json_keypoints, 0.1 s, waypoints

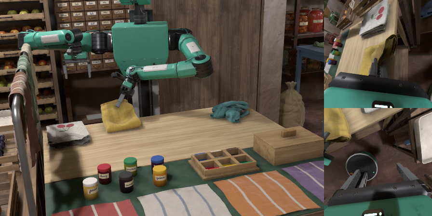R 388 -323 998, -1 0 -100, 10 -99 0, 110. L 503 -112 862, 69 -39 -61, -71 -21 -67, 4. Base. Camera 2338 135 1462, -95 -1 -32, 0 100 -4
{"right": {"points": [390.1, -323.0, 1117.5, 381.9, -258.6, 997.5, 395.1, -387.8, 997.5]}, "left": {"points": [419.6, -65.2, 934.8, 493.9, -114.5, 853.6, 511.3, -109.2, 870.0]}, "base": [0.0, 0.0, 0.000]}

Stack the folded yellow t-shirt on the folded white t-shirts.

{"right": {"points": [390.0, -323.2, 1117.4, 381.7, -258.7, 997.4, 395.0, -388.1, 997.5]}, "left": {"points": [460.1, -55.7, 981.2, 519.7, -109.1, 891.2, 536.6, -104.0, 901.7]}, "base": [-0.1, -0.1, 0.000]}
